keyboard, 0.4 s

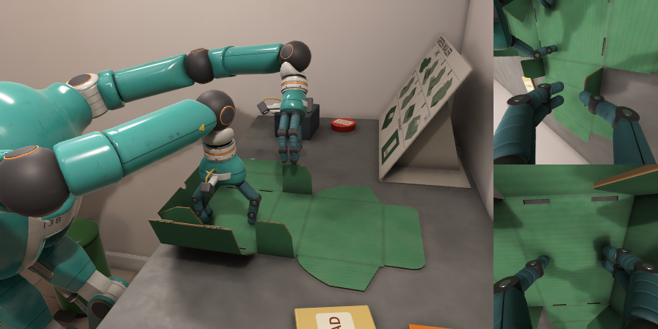R -67 451 683, 1 99 11, -96 -2 28, 80, tips 0 -49 145, 12 48 146, -12 48 147. L 74 378 783, -10 80 -60, 28 60 75, 22, tips 0 14 141, 12 -25 147, -12 -26 146. Base. Camera 1321, -3 44 90, 100 7 0

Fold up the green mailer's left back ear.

R> z4 index 0 0 1 L> a11 f11 s35 z15 thumb 0 9 3
